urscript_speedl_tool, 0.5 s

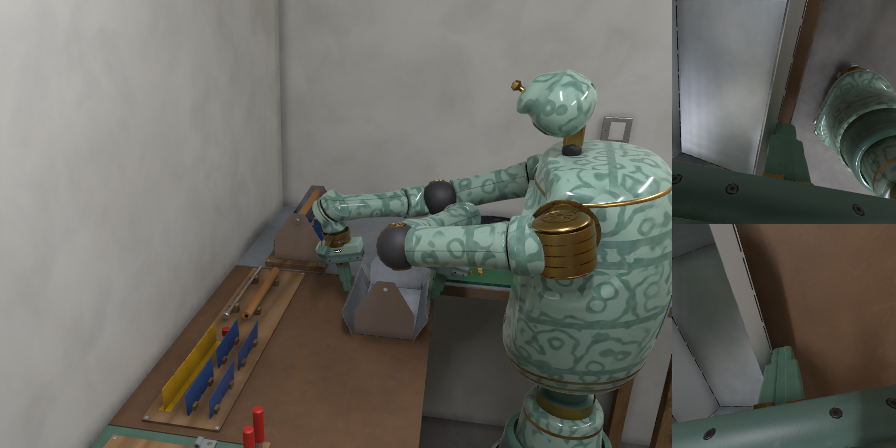R 37 732 1434, 21 98 -4, -96 21 19, 0. L 253 732 1392, -21 98 5, 96 22 -19, 0. Base. Camera 786, 0 37 93, 100 -1 0

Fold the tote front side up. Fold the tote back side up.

speedl(in_tool([0.000, -0.047, 0.008, 0.19, 0.00, 0.00]), a=5) # right
rq_move(255) # right
speedl(in_tool([0.000, -0.048, 0.006, 0.19, 0.00, -0.01]), a=5) # left
rq_move(254) # left
set_base([0.000, 0.000, 0.000])
